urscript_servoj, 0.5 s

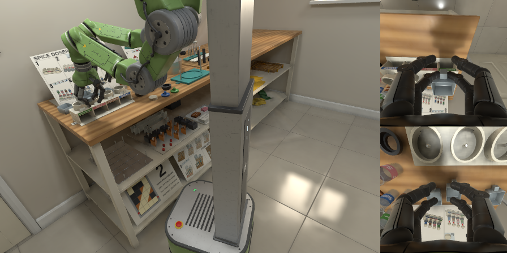R joints -11 11 49 45 133 125 76, 594 -109 970, 9 -4 -100, 33 94 -1, 27, tips 18 -22 147, 18 21 147, -18 21 147, -18 -21 147. L joints -9 -32 61 85 47 -124 -57, 458 124 975, 24 -10 -97, 35 94 -1, 29, tips 18 22 147, 18 -23 147, -18 -13 145, -18 14 145. Torso joints 809. Base. Camera -269 740 1333, 36 -77 -53, -93 -36 -9
servoj([-0.1993, 0.1937, 0.8508, 0.7871, 2.3182, 2.1795, 1.3298]) # right
rq_move(201) # right
set_thumb([0.018, -0.022, 0.147]) # right
set_index([0.018, 0.021, 0.147]) # right
set_middle([-0.018, 0.021, 0.147]) # right
set_ring([-0.018, -0.021, 0.147]) # right
servoj([-0.1551, -0.5499, 1.0684, 1.4841, 0.8161, -2.1684, -0.9966]) # left
rq_move(197) # left
set_thumb([0.018, 0.022, 0.147]) # left
set_index([0.018, -0.023, 0.147]) # left
set_middle([-0.018, -0.013, 0.145]) # left
set_ring([-0.018, 0.014, 0.145]) # left
set_torso([0.809])
set_base([0.000, 0.000, 0.0000])

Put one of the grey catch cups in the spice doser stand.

servoj([-0.2506, 0.3416, 0.5989, 0.7323, 2.4571, 1.9289, 1.5295]) # right
set_ring([-0.018, -0.022, 0.147]) # right
servoj([-0.0809, -0.5717, 0.8382, 1.5228, 0.6614, -1.8585, -1.2491]) # left
set_thumb([0.019, 0.022, 0.147]) # left
set_index([0.018, -0.022, 0.147]) # left
set_middle([-0.018, 0.003, 0.138]) # left
set_ring([-0.018, -0.002, 0.138]) # left
set_base([0.000, 0.000, 0.0001])
